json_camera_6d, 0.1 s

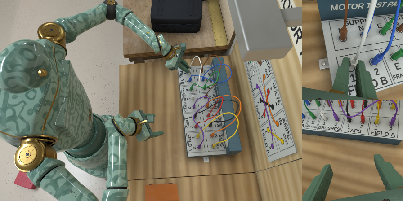R 20 100 952, 63 4 77, 41 83 -38, 70. L 183 -157 1166, 72 49 50, -36 87 -33, 12. Base. Camera 1109, -8 -39 -92
{"right": {"position": [0.020, 0.100, 0.952], "rotation": [0.656, -0.559, -0.507, 0.412, 0.828, -0.379], "gripper": 0.070}, "left": {"position": [0.183, -0.157, 1.166], "rotation": [0.595, -0.059, -0.801, -0.365, 0.869, -0.335], "gripper": 0.012}, "base": [0.000, 0.000, 0.000]}

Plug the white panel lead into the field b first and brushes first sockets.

{"right": {"position": [0.020, 0.100, 0.952], "rotation": [0.657, -0.559, -0.507, 0.412, 0.828, -0.379], "gripper": 0.070}, "left": {"position": [0.184, -0.153, 1.177], "rotation": [0.600, -0.055, -0.798, -0.364, 0.869, -0.334], "gripper": 0.000}, "base": [0.000, 0.000, 0.000]}
